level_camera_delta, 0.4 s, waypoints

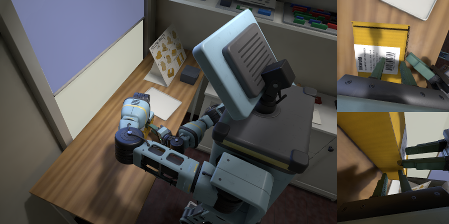R -8 931 711, -60 31 74, -30 -94 15, 29. L -63 896 713, 2 99 14, 91 5 -41, 40. Base. Camera 987, 6 74 67, 100 -8 0

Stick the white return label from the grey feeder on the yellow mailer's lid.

R552467518500500501531 L502442424499500498520 B500500500
